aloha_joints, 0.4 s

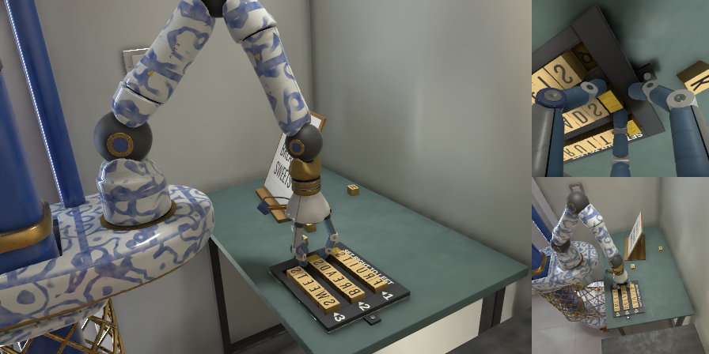R joints 16 34 -18 127 26 22 -86, 365 -194 31, 0 -1 -100, 87 50 0, 32, tips 0 -27 147, 16 10 144, -22 13 147. Torso joints 530. Base. Camera -47 -863 523, 40 84 -36, 88 -46 -8
[0.287, 0.599, -0.313, 2.211, 0.459, 0.388, -1.496, 0.22, 0.000, -0.027, 0.147, 0.016, 0.010, 0.144, -0.022, 0.013, 0.147, 0.530, 0.000, 0.000, 0.000]

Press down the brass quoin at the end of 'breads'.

[0.283, 0.594, -0.317, 2.212, 0.456, 0.392, -1.493, 0.28, 0.000, -0.028, 0.147, 0.022, 0.012, 0.145, -0.025, 0.014, 0.146, 0.530, 0.000, 0.000, 0.000]
